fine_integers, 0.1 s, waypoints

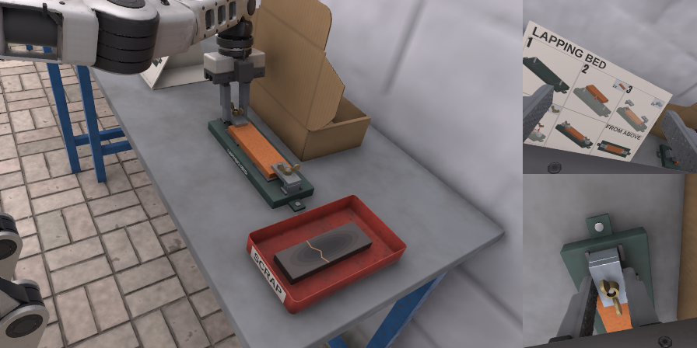R 590 -191 901, -2 -19 -98, 100 -9 0, 28. L 439 304 1221, 91 -21 -37, -9 -94 32, 110. Camera 174 -745 1335, 52 55 -65, 80 -59 14
59042,-19113,90099,22174,20280,-2166,2773,43852,30449,122102,23620,1457,15422,11000

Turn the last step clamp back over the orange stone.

59066,-19038,90013,22310,20176,-2195,4773,43851,30502,122106,23624,1467,15423,11000
